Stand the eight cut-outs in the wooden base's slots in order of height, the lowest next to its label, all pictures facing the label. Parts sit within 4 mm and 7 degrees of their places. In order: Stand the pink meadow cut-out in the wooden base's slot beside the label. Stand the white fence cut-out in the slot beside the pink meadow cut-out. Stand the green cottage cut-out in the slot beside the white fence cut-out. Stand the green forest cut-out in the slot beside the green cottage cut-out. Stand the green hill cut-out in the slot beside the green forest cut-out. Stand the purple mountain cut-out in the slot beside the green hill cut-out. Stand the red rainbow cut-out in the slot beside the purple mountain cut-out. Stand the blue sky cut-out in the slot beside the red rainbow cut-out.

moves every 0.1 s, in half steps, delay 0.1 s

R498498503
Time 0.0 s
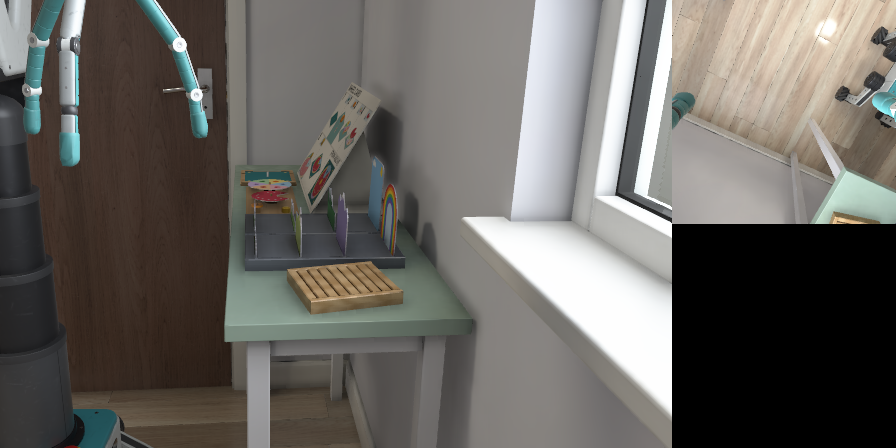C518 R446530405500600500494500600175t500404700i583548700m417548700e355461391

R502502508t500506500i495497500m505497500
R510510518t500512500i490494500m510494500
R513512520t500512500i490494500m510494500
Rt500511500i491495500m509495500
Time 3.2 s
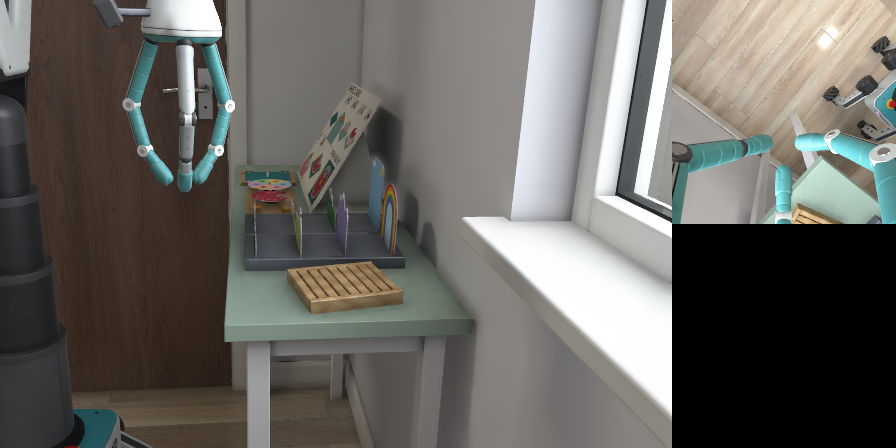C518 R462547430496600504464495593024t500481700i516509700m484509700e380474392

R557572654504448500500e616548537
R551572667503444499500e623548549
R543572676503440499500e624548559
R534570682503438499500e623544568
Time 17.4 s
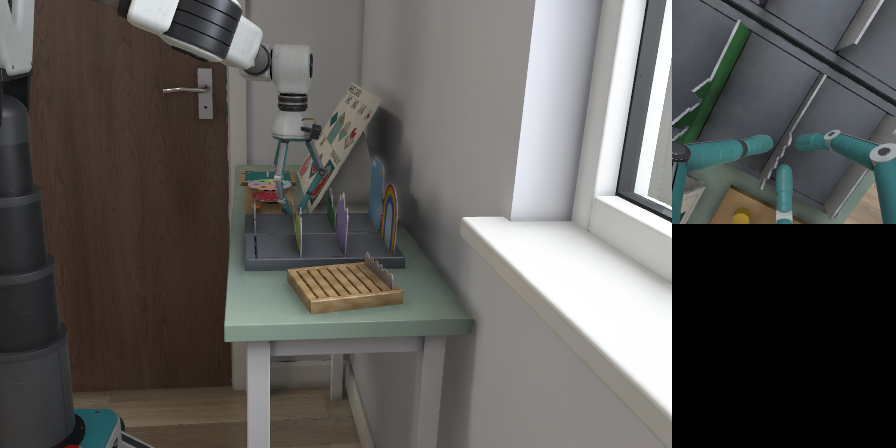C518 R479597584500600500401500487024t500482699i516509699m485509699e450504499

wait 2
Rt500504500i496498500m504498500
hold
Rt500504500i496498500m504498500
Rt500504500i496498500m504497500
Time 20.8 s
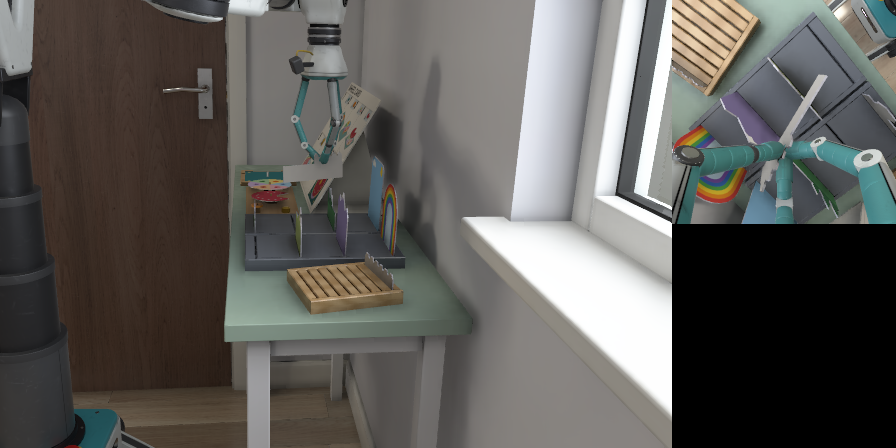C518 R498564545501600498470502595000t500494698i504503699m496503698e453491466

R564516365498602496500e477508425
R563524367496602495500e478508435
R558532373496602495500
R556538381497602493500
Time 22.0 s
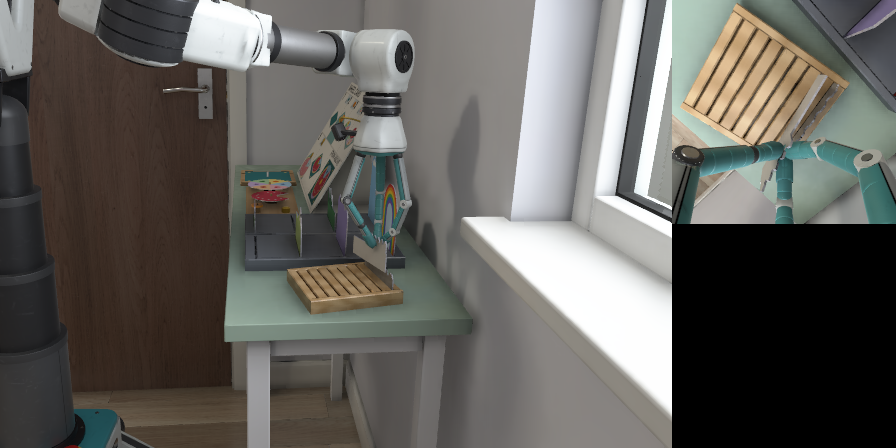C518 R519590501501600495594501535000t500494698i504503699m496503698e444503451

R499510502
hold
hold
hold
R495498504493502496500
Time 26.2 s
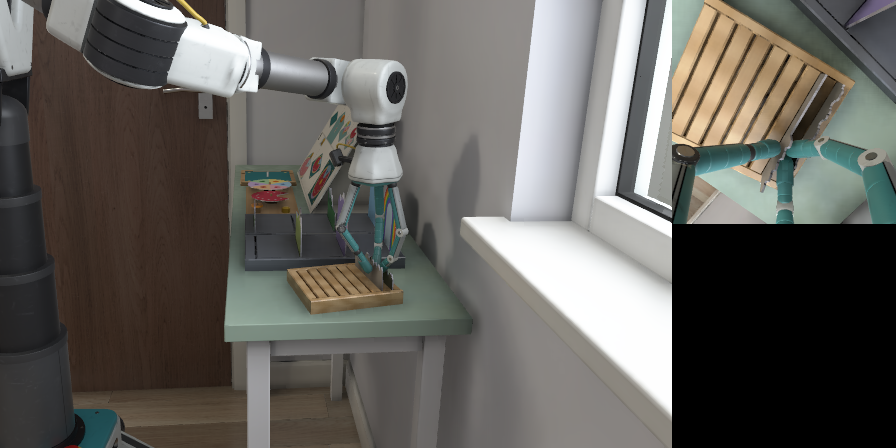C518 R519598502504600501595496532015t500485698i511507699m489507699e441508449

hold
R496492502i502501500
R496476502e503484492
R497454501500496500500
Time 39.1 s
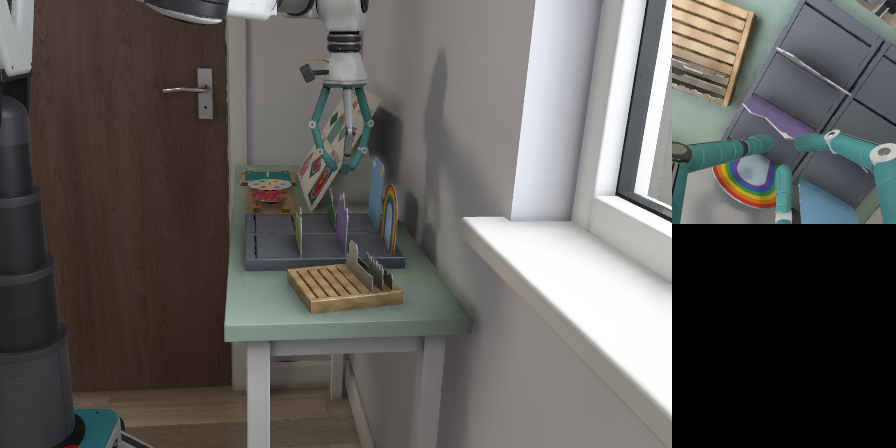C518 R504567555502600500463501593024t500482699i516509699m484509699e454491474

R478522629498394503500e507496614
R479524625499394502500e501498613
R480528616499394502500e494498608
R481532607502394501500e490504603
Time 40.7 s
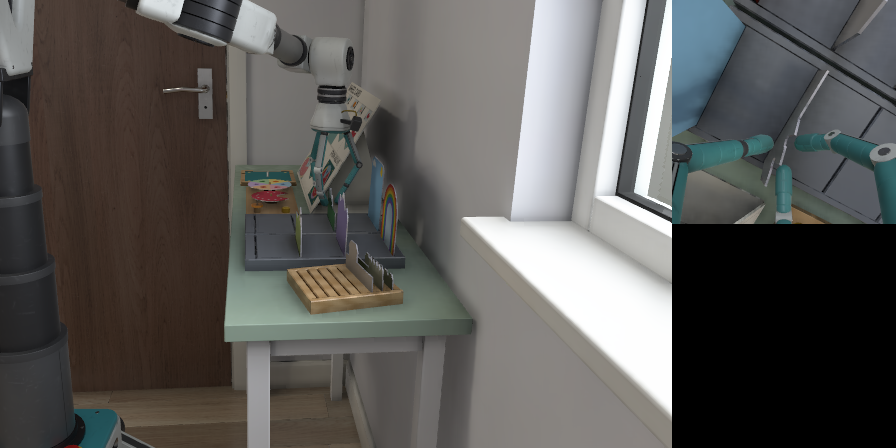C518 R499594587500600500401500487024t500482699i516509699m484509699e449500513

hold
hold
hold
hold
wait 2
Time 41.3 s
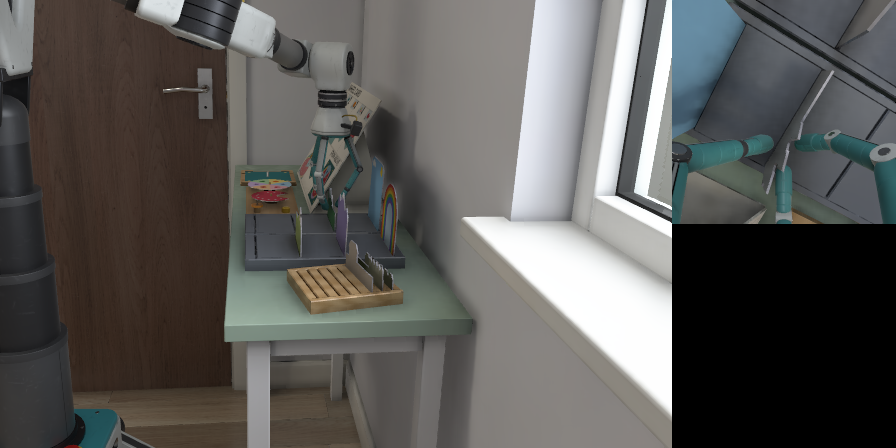C518 R499595587500600500401500487024t500482699i516509699m484509699e448500513

R498498499
hold
hold
R497498501
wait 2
Rt500505500i496498500m504498500
hold
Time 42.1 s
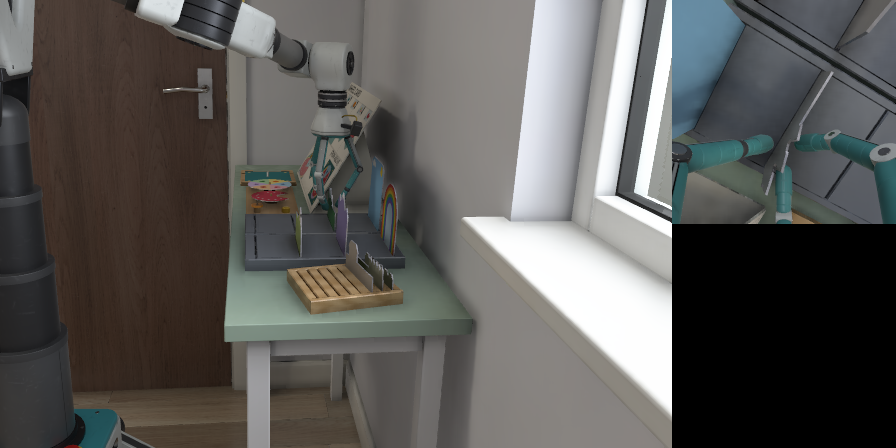C518 R499595587500600500401500487022t500483699i515509699m485509699e448500513

Rt500505500i496498500
Rt500505500i496498500m504498500
Rt500505500i496498500
Rt500505500i496497500m504498500
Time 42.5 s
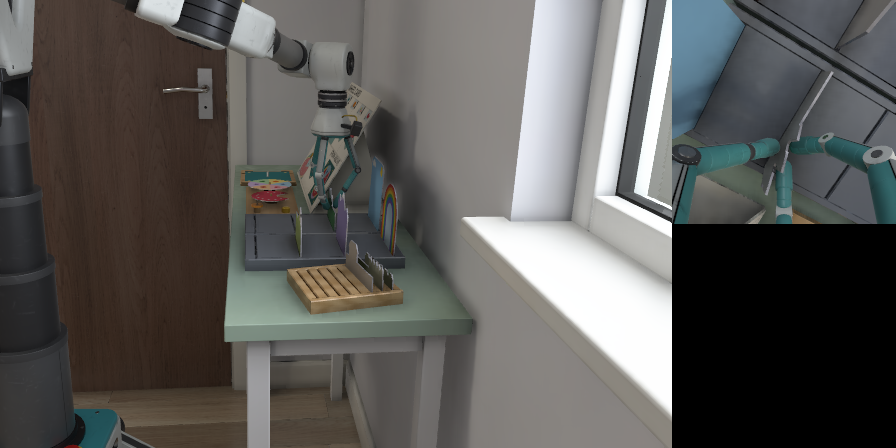C518 R499595587500600500401500487008t500491699i509506699m490506699e448500513

Rt500505500i496497500m504498500
Rt500501500i496497500
R497494501t500499500i501500500m504497500
R497486501m504497500
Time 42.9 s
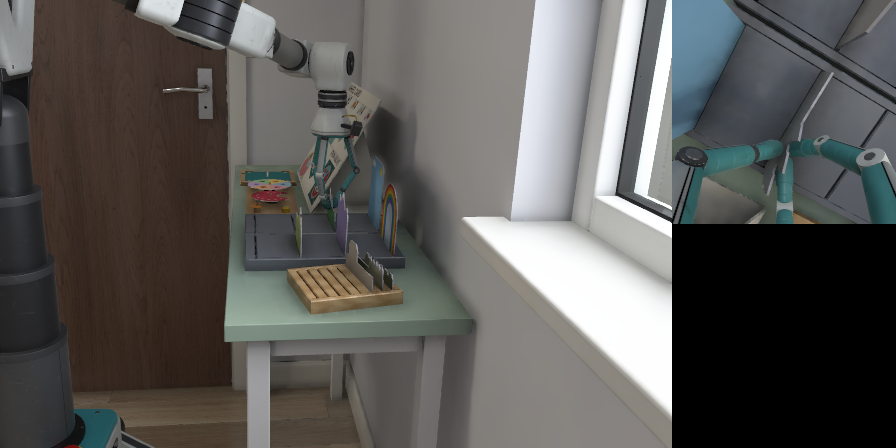C518 R499595587500600500401500487004t500491700i507504700m494505700e448500513

R497474501m504497500
R497460501t500507497i492495497m505496497
R497446501500506500500t500516494i481489492m514491492
R497430501500514500500t500523490i473485487m522486487e515462488
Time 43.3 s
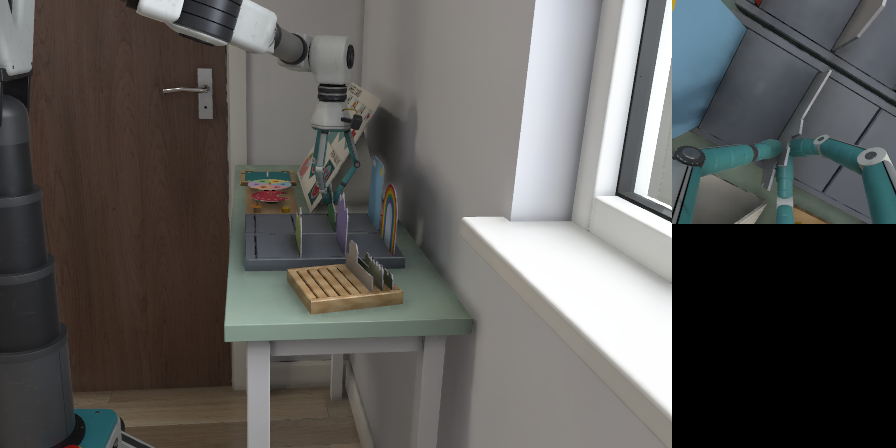C518 R499590587500600500401500487000t500493699i505503699m496503699e450498511

R499414494500530500500t500522490i473484486m524485486
R501398484500550500500t500521491
R502394463499570502500m524485486
R505402441499586502500
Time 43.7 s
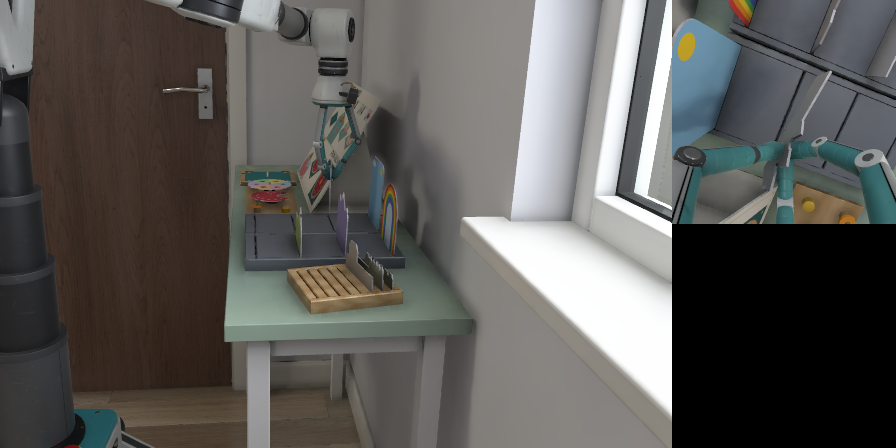C518 R500573583500600500402500518000t500494698i504503699m497503698e453491505

R507420419499596502500e518466417
R511438398498600499500
R512456382498602499500
R513470370497602498500
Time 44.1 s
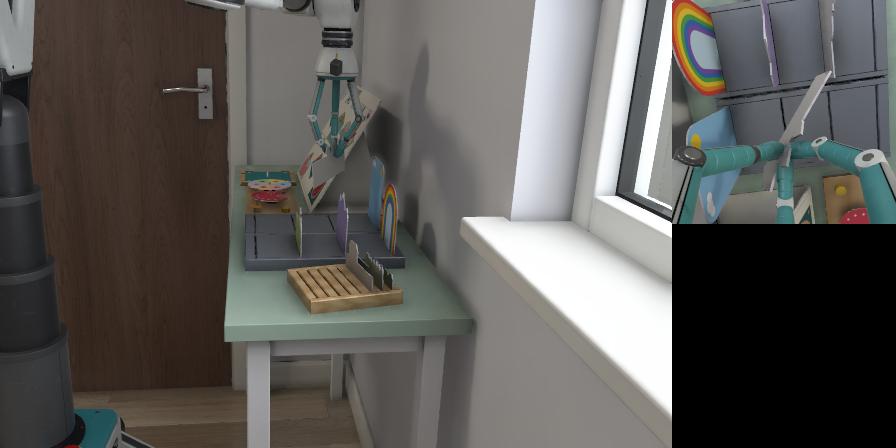C518 R501564569501600499422501562000t500494698i504503699m497503698e456486489

R515482362497602498500
R516494358497602498500
R516502353497602498500e480506387
R516510353498604499500e475508391
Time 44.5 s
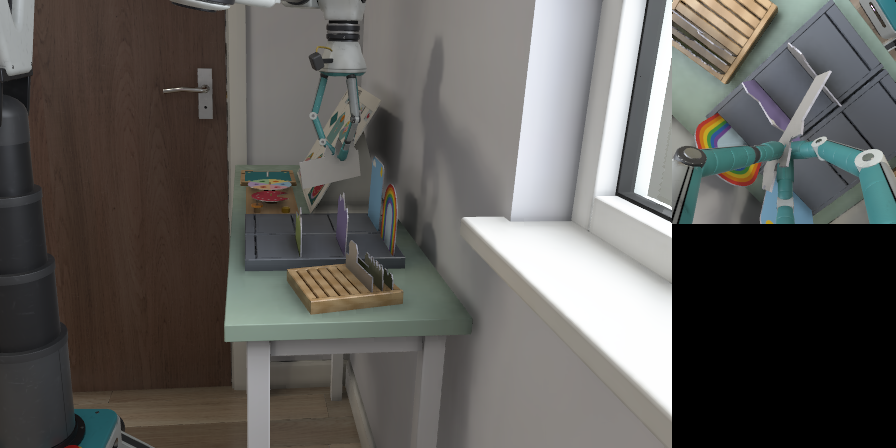C518 R505562545502600498469503595000t500494698i504503699m497503698e454487469

R516518353497604498500
R514524357498604496500
R515532362498602496500
R513538370499602494500
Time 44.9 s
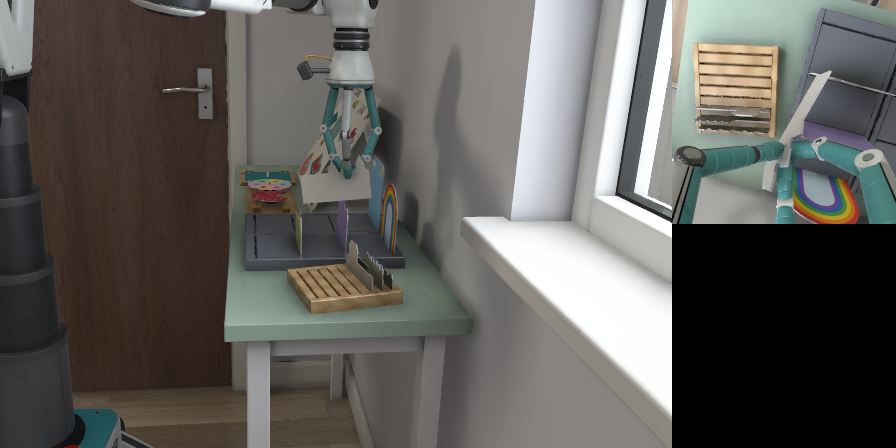C518 R508567518501600496535503594000t500494698i504503699m497503698e449490452

R512548382499602494500
R510558397499602494500e465530447
R508570417499596494500e472530463
R505578441499588494500e477538480
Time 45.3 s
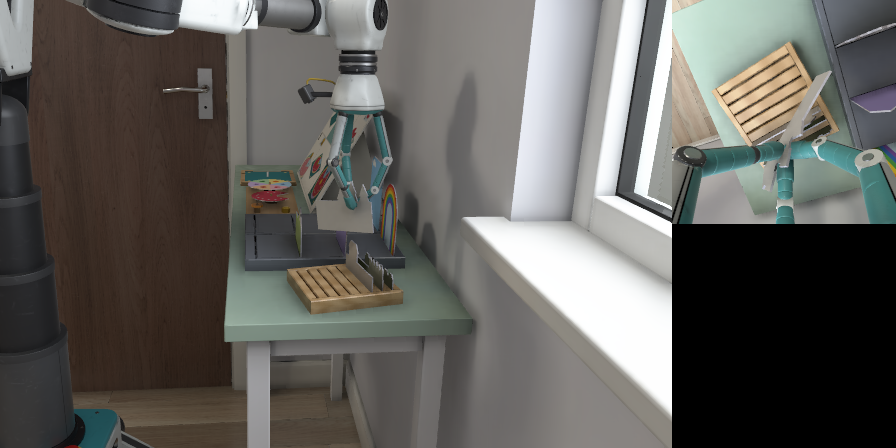C518 R510575503501600495576502565000t500494698i504503699m497503698e443495443

R501578465499570494500e483540494
R499570483499552497500
R499552494499532497500
hold
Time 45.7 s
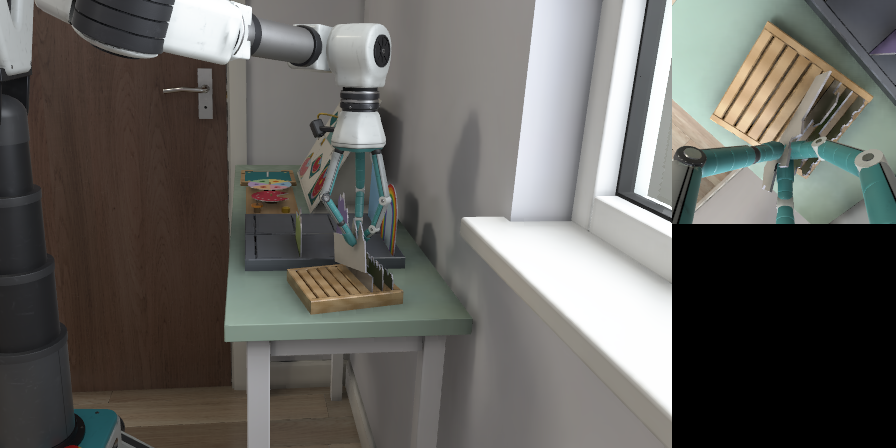C518 R511588498501600494593501536000t500494698i504503699m497503698e441501443

hold
R497500501
hold
hold
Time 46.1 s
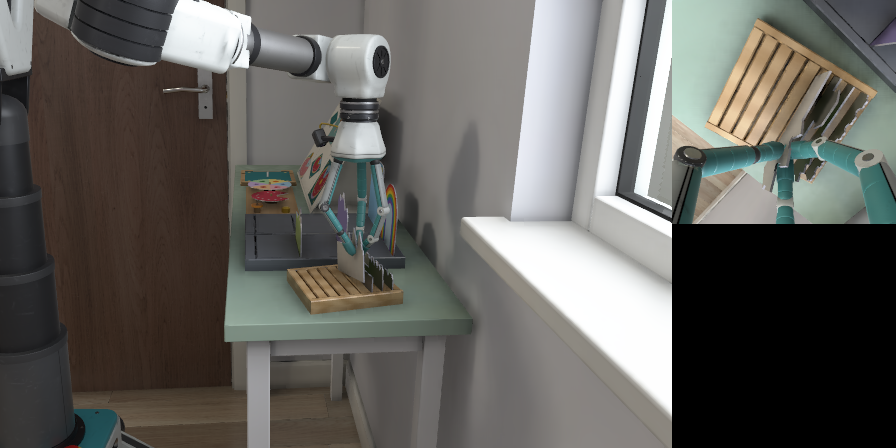C518 R511589498502600494594500533000t500494698i504503699m497503698e440502443

R498498499506500502500
R498498496512502503500
R499498494517502504500
R499498494518502502500
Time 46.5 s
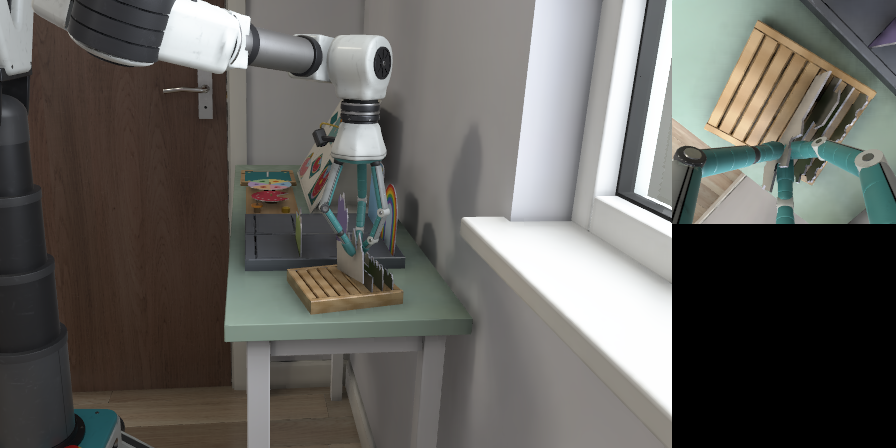C518 R511589497500600499595500532000t500494698i504503699m497503698e439502441

R497498498513500501500
hold
hold
R499496502
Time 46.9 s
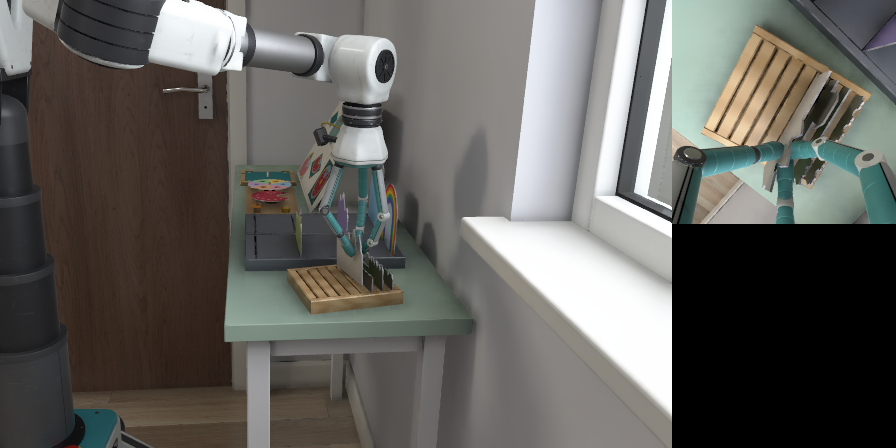C518 R511590497500600505595499532000t500494698i504503699m497503698e438502439

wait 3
R498498503
R498500503497500501500
R498504503
R499508502
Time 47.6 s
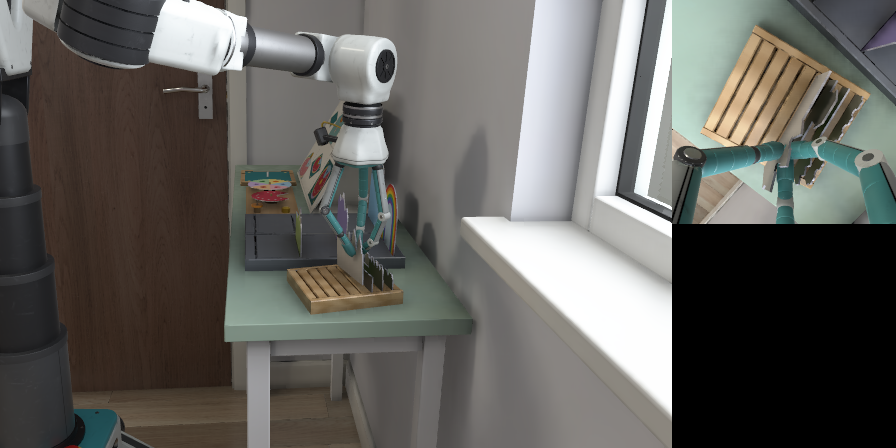C518 R511590497499600505595499532000t500494698i504503699m497503698e438502439

R497512501
R496512502
R496510507
R495506511
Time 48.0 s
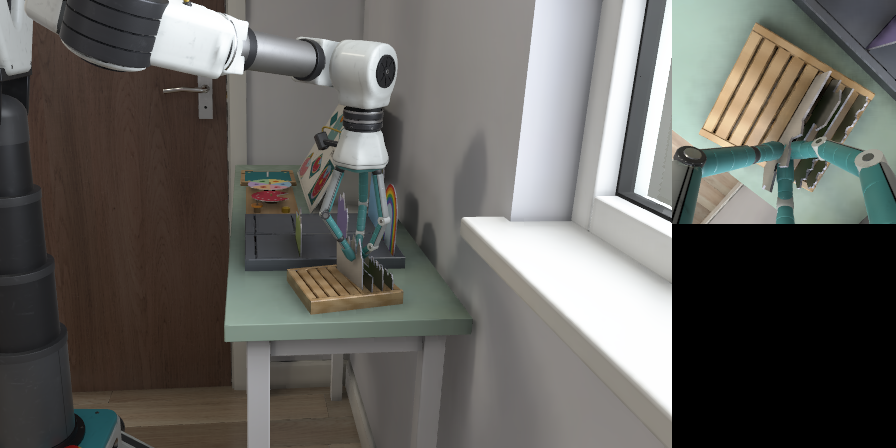C518 R511592497499600504595499532000t500494698i504503699m497503698e438503440

R496508509506500502500
R497510501511500502500
R499512494514500504500
R501514491512500503500
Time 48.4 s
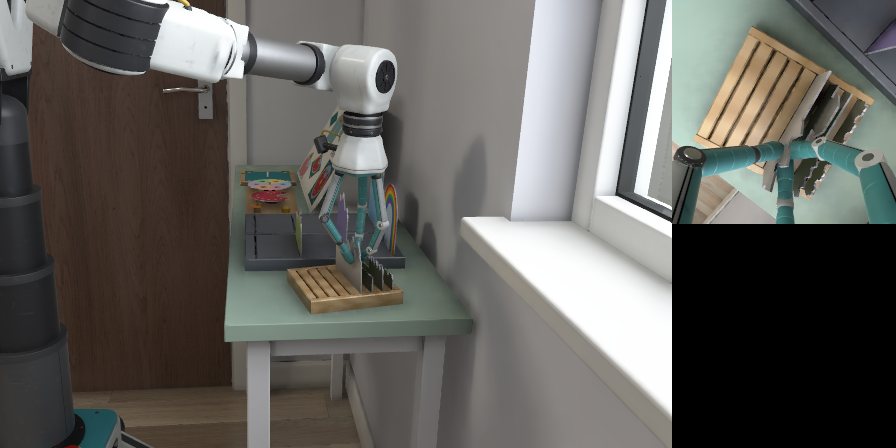C518 R510594498498600508595499532000t500494698i504503699m497503698e437504440

R500512493
R499508497504500500500
hold
hold
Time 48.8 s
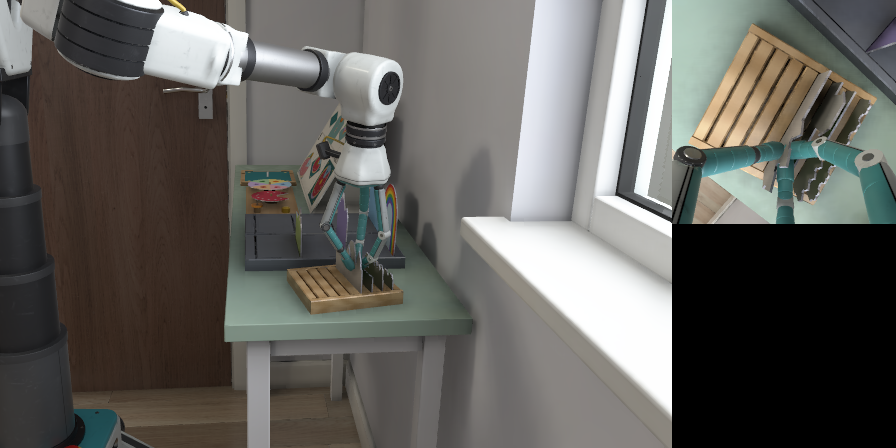C518 R511596497497599512595499532000t500494698i504503699m497503698e437505439

hold
Rt500510496i487492494m512492494
Rt500500501i500500501m500500501
Rt500499500i501500500m499500500
Rt500499500i501500500m499501500
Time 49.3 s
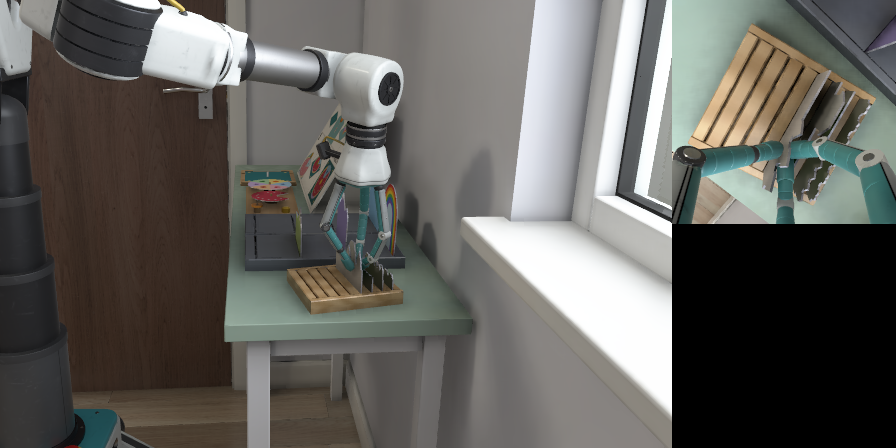C518 R511596497497599513595499532002t500492699i506505700m495504699e437505439

Rt500499499i501500499m499500499
Rt500498499i502501499m498501499
Rt500491500i509504500m491504500
Rt500490501m489505501
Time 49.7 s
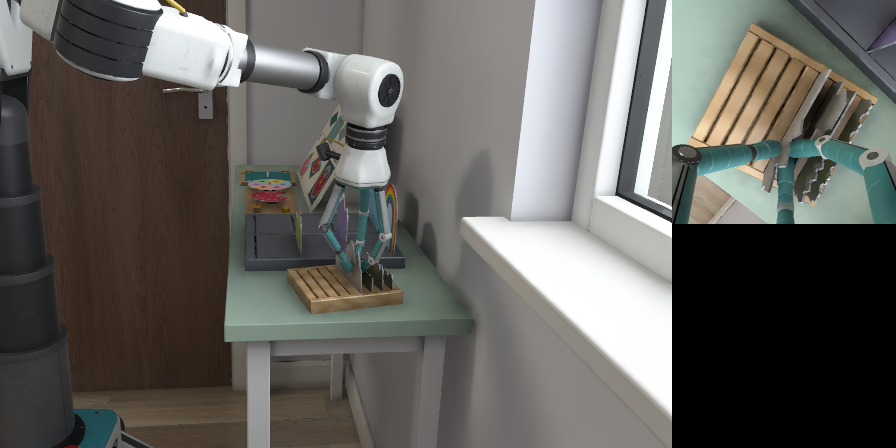C518 R510596497497599513595499532010t500488698i509506699m492506698e437505439

Rt500494501m492503501
hold
R497482501
R497452501
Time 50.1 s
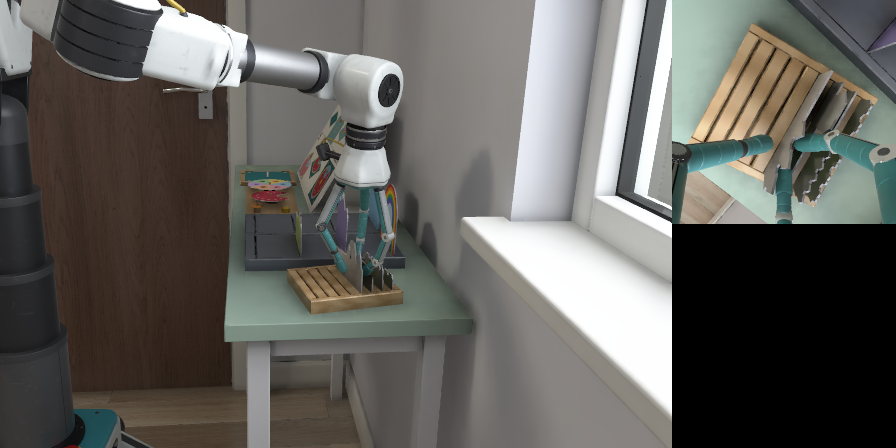C518 R510596497497599513595499532023t500482699i515509699m484509699e437505439

R499426502501496498500
R499414502501490498500e506460483
R497410505499474497500
R495406508500454496500
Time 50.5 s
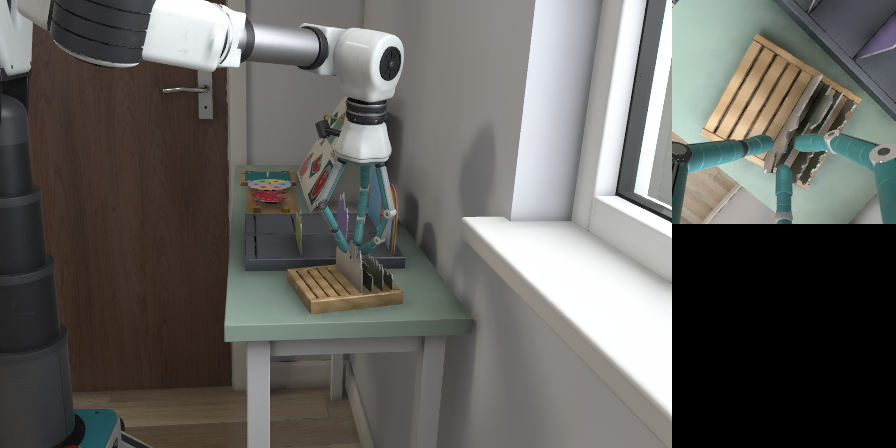C518 R511583497497599513593498538023t500482699i515509699m484509699e437500436

R486410517501432491500
R480420527502412489500
R472436539500400488500
R468450549498396489500
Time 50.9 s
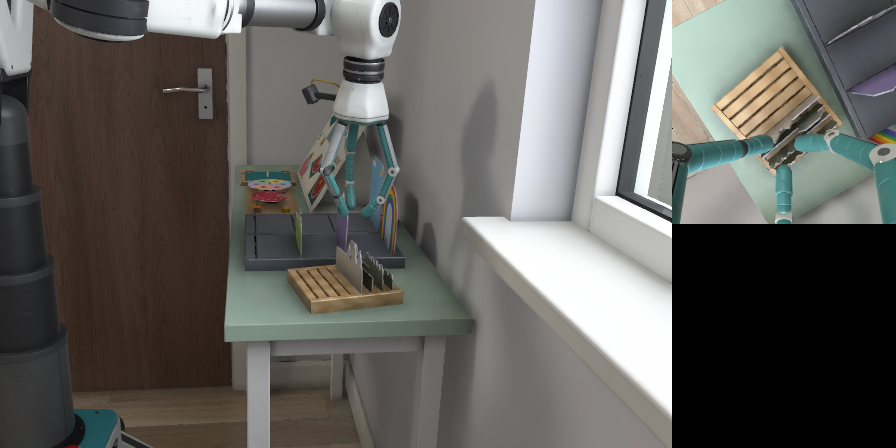C518 R508570501497599512567493574023t500482699i515509699m484509699e438494434

R464466560496394488500e516480515
R459476564496394488500e517484518
R455486569495392490500e516488520
R454492570497392491500e517494525
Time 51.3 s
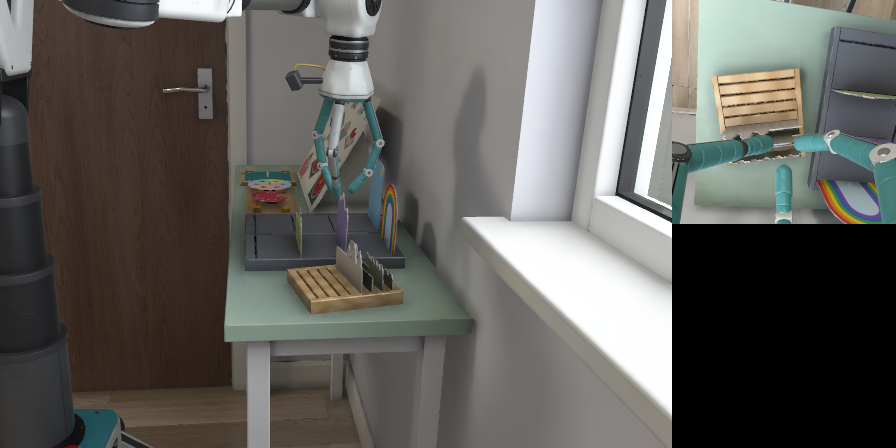C518 R502566510498600509512492599023t500482699i515509699m484509699e441491437

R452500571495392492500e518496528
R453504572495392492500
R453510572493392493500
R454512570494392494500
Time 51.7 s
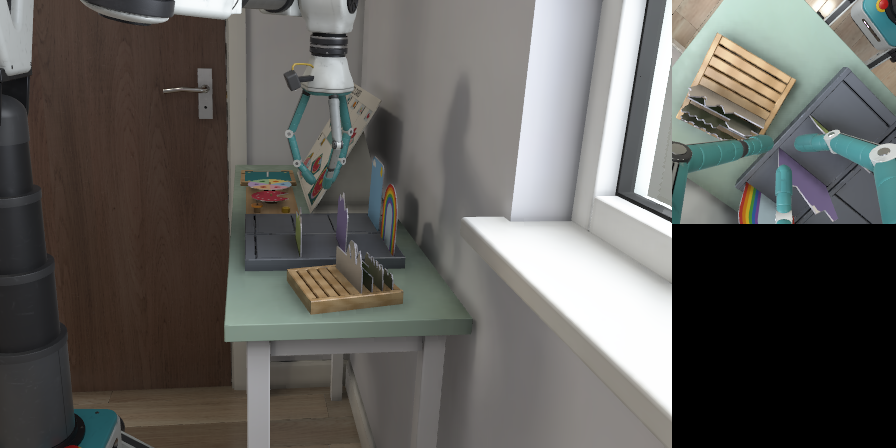C518 R495567522499600505452495588023t500482699i515509699m484509699e444491443

R455516566494394494500
R458520561495394497500
R463526553495394497500
R470530547497392498500e514498530
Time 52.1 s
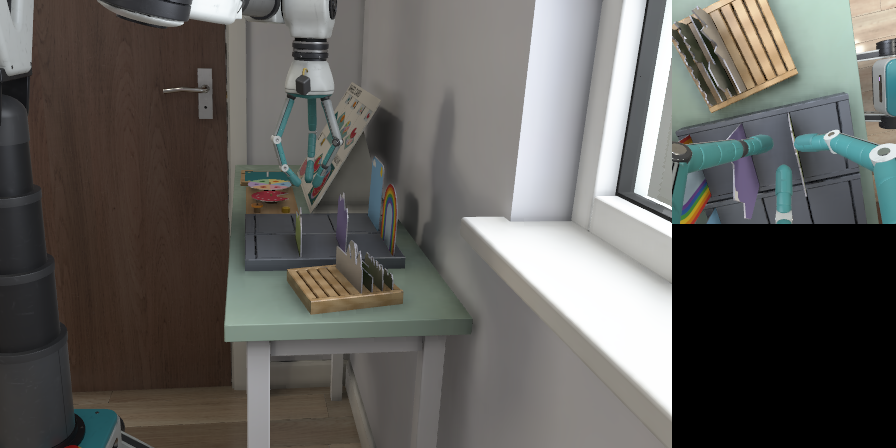C518 R488570531500600501410499544023t500482699i515509699m484509699e447492449

R477534535498400499500
R485538523500414500500
R490544512500436500500
R494550506500462500500
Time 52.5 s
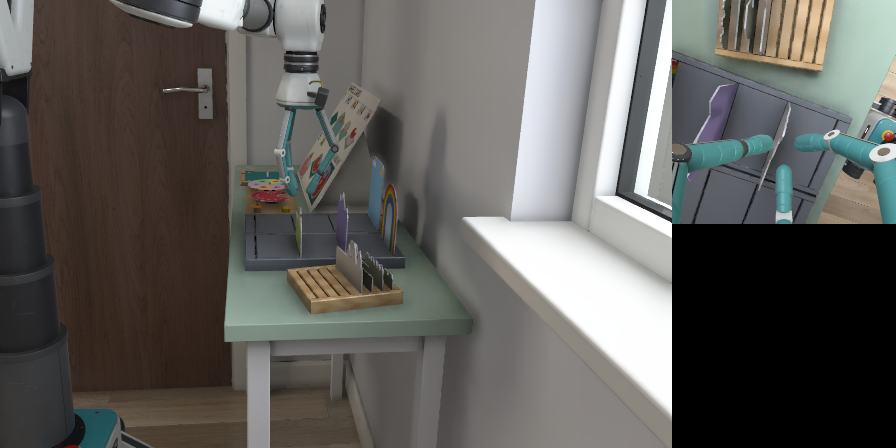C518 R485577536500600500400500494023t500482699i515509699m484509699e448492453

R496554502
R497554501
R498548503
R498538503
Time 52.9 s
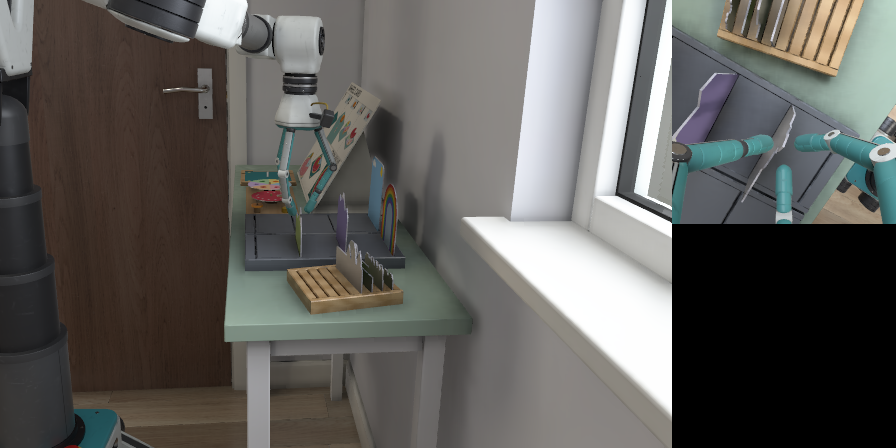C518 R485586536500600500401500487023t500482699i515509699m484509699e448497454

R499528502
R501518503
R501512503
hold
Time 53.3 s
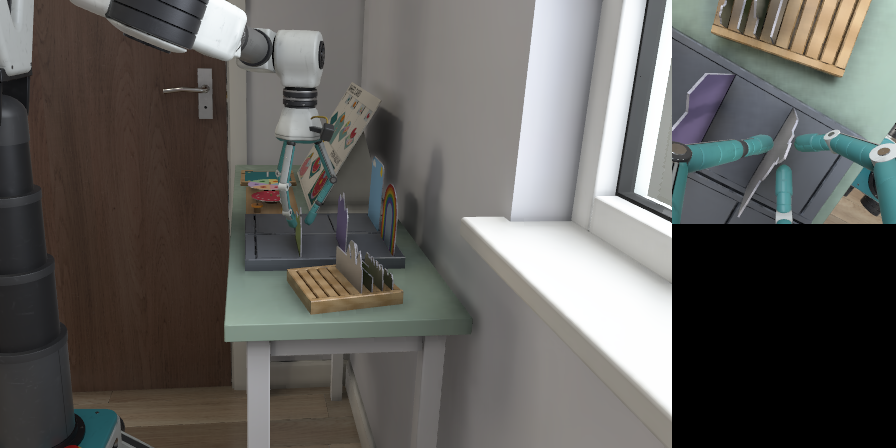C518 R485590536500600500401500487023t500482699i515509699m484509699e447499455

hold
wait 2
Rt500504500i496498500m504498500
hold
Rt500504500i496498500m504498500
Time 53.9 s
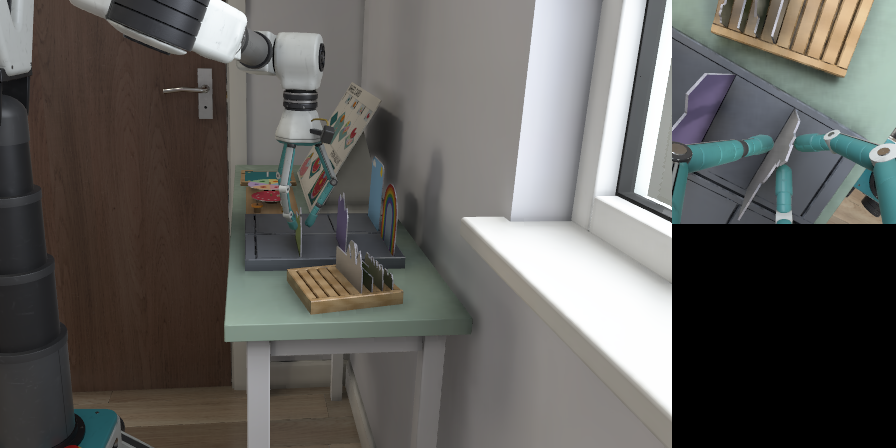C518 R486590536500600500401500487019t500484699i513508699m486508699e447499455

Rt500504500i496498500m504498500
Rt500504500i496498500m504498500
Rt500504500i496498500m504498500
Rt500504500i496497500m504498500
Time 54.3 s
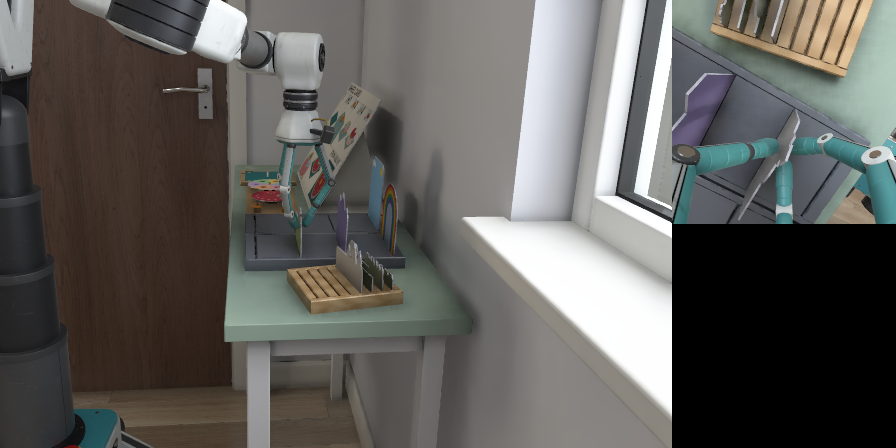C518 R486590536500600500401500487008t500490699i508505699m491505699e447499455

Rt500504500i496497500m503498500
Rt500499500i496497500m504497500
Rt500499500i501500500m504497500
R497492501t500503499i498498499m501499499
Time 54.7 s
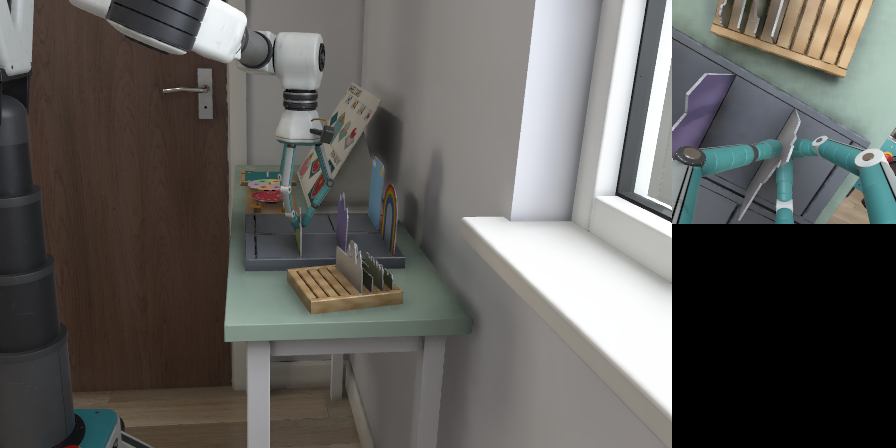C518 R486590536500600500401500487003t500490700i506503700m494504700e447499455

R497484501t500512496i488493494m510494494
R499472502t500519493i477487489m520488489
R499462502t500522490i472484485m527484485
R494454498m525485487
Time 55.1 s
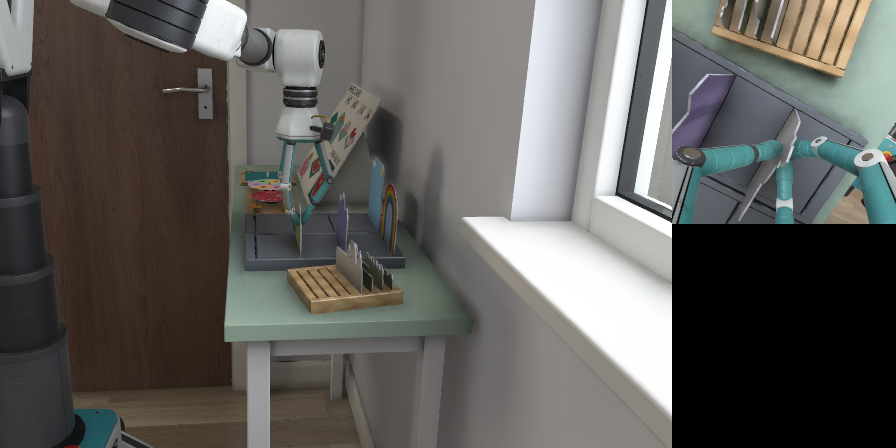C518 R486588536500600500401500487000t500493699i504503699m496503698e447497455

R488448492500502500500
R480452482500512500500t500520492
R472462473500530500500
R465472463500552500500
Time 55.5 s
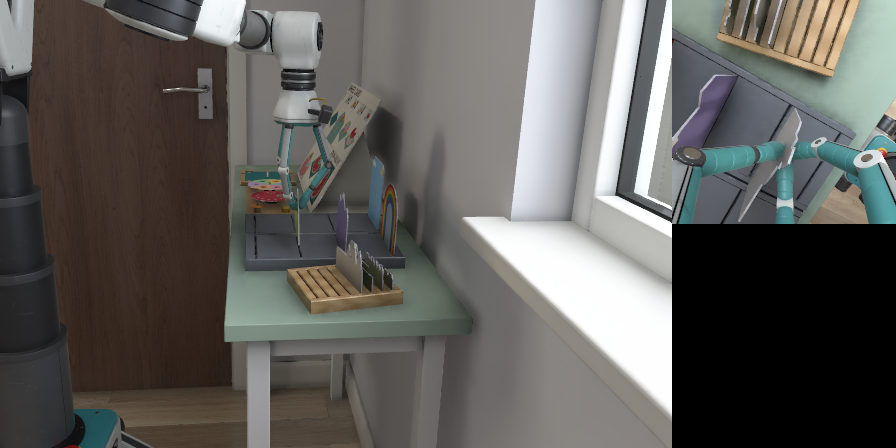C518 R484580534500600500400500490000t500494698i504503699m496503698e447494450

R459476449498572499500
R454480442497588498500e470498440
R457484438496596500500
R461486439496602500500
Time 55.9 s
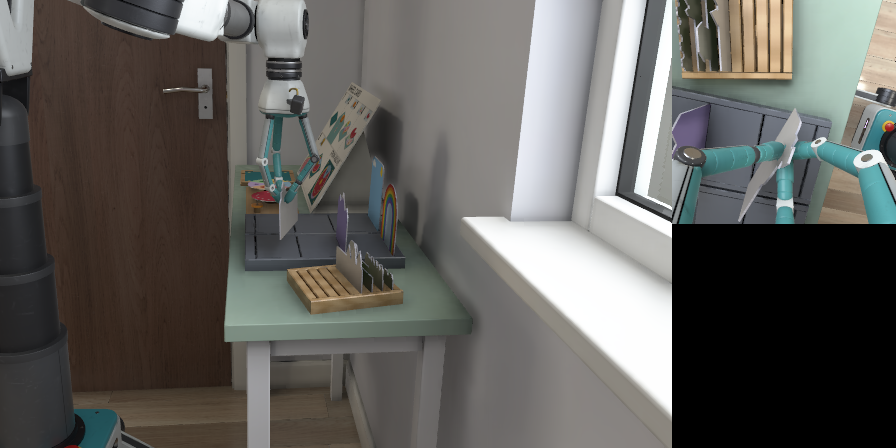C518 R478576526501600499405501531000t500494698i504503699m496503698e442494441

R472488441497604498500
R481490445496604495500
R489494450496604495500
R499496457496604495500
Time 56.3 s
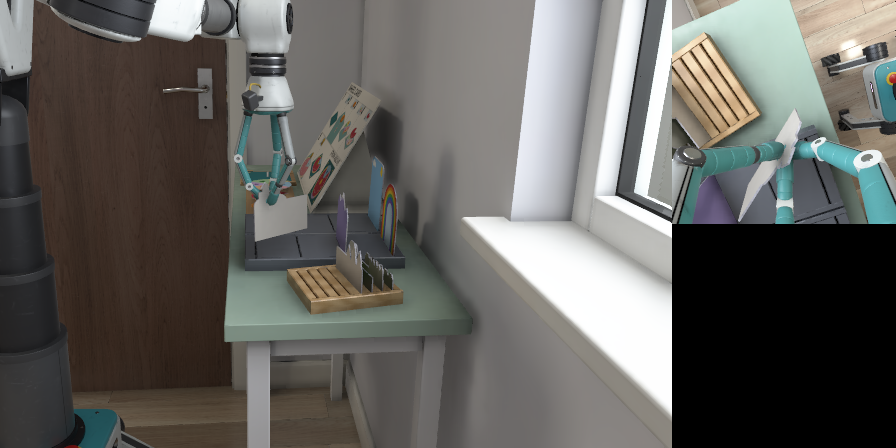C518 R473575516501600497438503579000t500494698i504503699m496503698e437496433

R511498462496604495500
R521500468495604492500e489506488
R532500473495604492500
R539502480497604491500
